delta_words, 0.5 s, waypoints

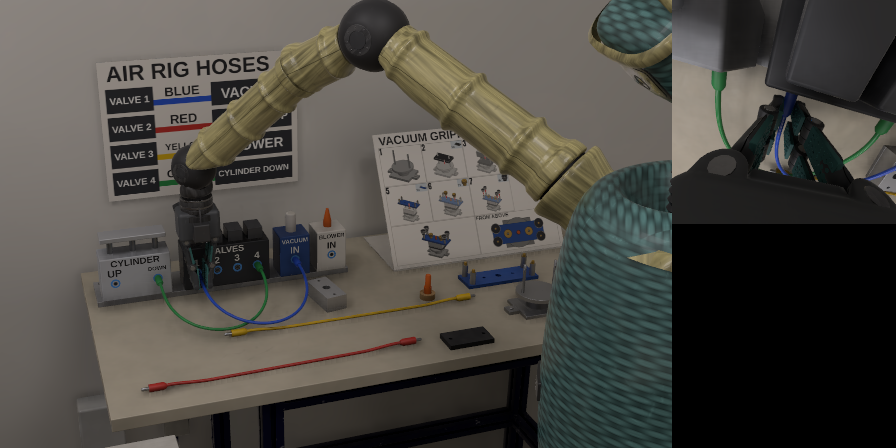R -266 833 1714, 1 100 -1, 95 -1 31, 12. Camera 1745, 0 39 92, 100 0 0

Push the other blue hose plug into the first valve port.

R left 4 away 8 tipaway 0 close 12
